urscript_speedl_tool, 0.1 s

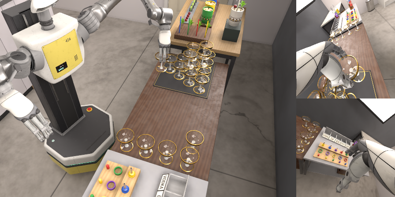R -387 641 490, 0 100 0, 82 0 -57, 104, tips 9 -10 133, 25 112 135, 7 113 135, -11 113 131. L 81 821 1149, 0 100 -1, -2 1 100, 79, tips 11 -3 134, 26 -98 135, 7 -99 135, -11 -47 60. Base. Camera 1043, 0 72 69, 100 0 0

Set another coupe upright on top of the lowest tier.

speedl(in_tool([0.000, 0.000, 0.000, 0.00, 0.00, 0.00]), a=5) # right
rq_move(0) # right
set_thumb([0.000, 0.000, 0.000]) # right
set_index([0.000, 0.000, 0.000]) # right
set_middle([0.000, 0.000, 0.000]) # right
set_ring([0.000, 0.000, 0.000]) # right
speedl(in_tool([-0.156, 0.184, -0.022, -0.01, 0.04, 0.20]), a=5) # left
rq_move(98) # left
set_thumb([0.000, 0.000, 0.000]) # left
set_index([0.000, 0.000, 0.000]) # left
set_middle([0.000, 0.000, 0.000]) # left
set_ring([0.000, 0.000, 0.000]) # left
set_base([0.000, 0.000, 0.00])
